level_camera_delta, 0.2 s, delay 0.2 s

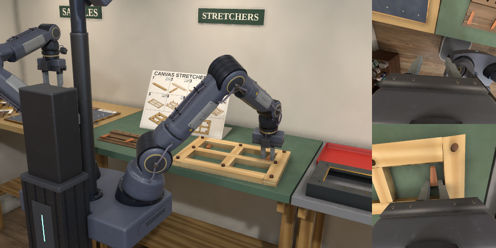R 329 543 1321, 12 97 23, 90 0 -43, 21. L -545 320 1503, 0 100 0, 92 0 -39, 59. Base. Camera 560, 1 30 95, 100 -2 0

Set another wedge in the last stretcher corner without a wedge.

R499500501500500500498 L500500500500500500500 B500500500
